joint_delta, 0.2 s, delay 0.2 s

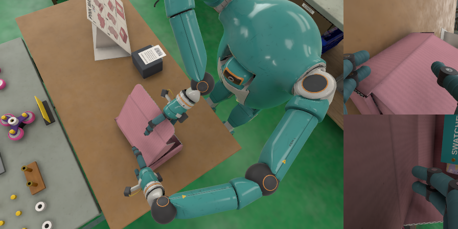R joints 146 28 -116 109 -116 62 121, 545 51 998, 76 3 -65, -65 -2 -76, 35, tips 0 -29 145, 12 23 147, -12 23 146. L joints 83 44 -49 52 -59 75 -87, 638 91 907, -2 -80 -60, -19 -58 79, 82, tips 0 50 145, 12 -49 146, -12 -49 147. Torso joints 431. Base. Camera 650 272 1678, -26 -32 -91, -85 53 5

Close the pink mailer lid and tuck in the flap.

R496511504471527477447527t500485500i500516500m500516501 L498503500506500496504500i500500500m500501500 B500500500
